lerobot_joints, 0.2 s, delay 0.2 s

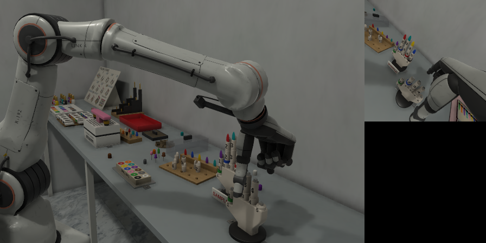R joints 68 12 94 20 68 -93, 394 -483 167, 3 1 -100, 98 -18 3, 99, tips 21 -15 175, 21 148 176, 9 62 106, -14 57 94, -30 56 85. Torso joints 353. Base. Camera -328 -705 508, 82 50 -26, 53 -85 2
{"j1.pos": 68.4, "j2.pos": 12.1, "j3.pos": 94.2, "j4.pos": 20.3, "j5.pos": 68.2, "j6.pos": -93.3, "grip.pos": 73, "thumb_x.pos": 21.4, "thumb_y.pos": -15.2, "thumb_z.pos": 175.3, "index_x.pos": 21.3, "index_y.pos": 148.3, "index_z.pos": 176.2, "middle_x.pos": 8.6, "middle_y.pos": 61.9, "middle_z.pos": 105.6, "ring_x.pos": -13.9, "ring_y.pos": 56.8, "ring_z.pos": 94.1, "little_x.pos": -30.2, "little_y.pos": 55.6, "little_z.pos": 84.6, "t1.pos": 353.5, "forward.pos": 0.0, "left.pos": 0.0, "turn_left.pos": 0.0}

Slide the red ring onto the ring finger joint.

{"j1.pos": 64.6, "j2.pos": 5.3, "j3.pos": 95.3, "j4.pos": 15.4, "j5.pos": 67.2, "j6.pos": -84.0, "grip.pos": 50, "thumb_x.pos": 21.6, "thumb_y.pos": 8.1, "thumb_z.pos": 176.6, "index_x.pos": 21.4, "index_y.pos": 128.6, "index_z.pos": 177.9, "middle_x.pos": 8.8, "middle_y.pos": 62.7, "middle_z.pos": 104.9, "ring_x.pos": -14.0, "ring_y.pos": 56.7, "ring_z.pos": 94.1, "little_x.pos": -30.0, "little_y.pos": 55.7, "little_z.pos": 84.2, "t1.pos": 353.5, "forward.pos": 0.0, "left.pos": 0.2, "turn_left.pos": 0.0}
